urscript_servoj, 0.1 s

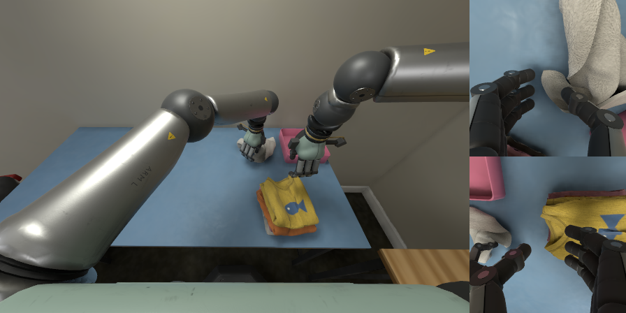R joints 129 44 -118 127 -72 14 -16, 461 -206 189, 14 1 -99, -99 -10 -14, 45, tips 0 -32 145, 23 31 146, 0 31 146, -23 30 146. L joints 100 -21 -136 41 -59 42 -66, 635 -87 49, 1 -1 -100, 68 -73 2, 35, tips 0 27 145, 23 -25 146, 0 -25 146, -23 -25 146. Torso joints 658. Base. Head 0 49. Camera 133 -2 601, 66 0 -75, 0 -100 0
servoj([2.2571, 0.7765, -2.0548, 2.2185, -1.2598, 0.2515, -0.2790]) # right
rq_move(165) # right
set_thumb([0.000, -0.032, 0.145]) # right
set_index([0.023, 0.031, 0.146]) # right
set_middle([0.000, 0.031, 0.146]) # right
set_ring([-0.023, 0.030, 0.146]) # right
servoj([1.7450, -0.3694, -2.3683, 0.7161, -1.0238, 0.7272, -1.1521]) # left
rq_move(185) # left
set_thumb([0.000, 0.027, 0.145]) # left
set_index([0.023, -0.025, 0.146]) # left
set_middle([0.000, -0.025, 0.146]) # left
set_ring([-0.023, -0.025, 0.146]) # left
set_torso([0.658])
set_base([0.000, 0.000, 0.0000])
set_head([0.0017, 0.8493])

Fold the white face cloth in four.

set_thumb([0.000, -0.031, 0.145]) # right
set_index([0.023, 0.030, 0.146]) # right
set_middle([0.000, 0.030, 0.146]) # right
servoj([1.7211, -0.3824, -2.3911, 0.6942, -1.0062, 0.7323, -1.1624]) # left
rq_move(187) # left
set_thumb([0.000, 0.027, 0.144]) # left
set_index([0.023, -0.025, 0.147]) # left
set_base([0.000, 0.000, 0.0001])
set_head([0.0046, 0.8503])
